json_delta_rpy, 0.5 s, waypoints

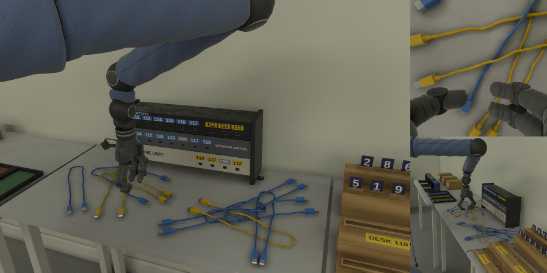R 643 -148 52, 5 3 -100, 100 6 5, 27, tips 0 -26 158, 15 24 160, -15 24 160. Base. Camera -197 -680 624, 87 29 -39, 30 -95 -4

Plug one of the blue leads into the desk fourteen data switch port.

{"arm": {"position": {"x": -15.2, "y": 25.4, "z": 8.3}, "rotation": {"roll": -0.5, "pitch": 0.1, "yaw": 29.9}, "thumb": {"thumb_x": 0.0, "thumb_y": 0.1, "thumb_z": 0.0}, "index": {"index_x": 0.0, "index_y": 0.2, "index_z": -0.3}, "middle": {"middle_x": 0.0, "middle_y": 0.1, "middle_z": -0.1}}, "base": {"forward": -0.1, "left": 0.2, "turn_left": 0.0}}
